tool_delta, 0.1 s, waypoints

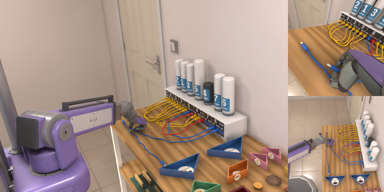R -133 767 1365, -26 96 14, 75 10 66, 7, tips 18 30 104, 17 67 106, 7 36 87, -9 32 78, -18 32 70. Base. Camera 767, -4 38 92, 99 11 0

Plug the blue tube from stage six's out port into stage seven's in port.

R497499479499500500501t499499500i501499499m500500500r500500499l501500500 B500500500
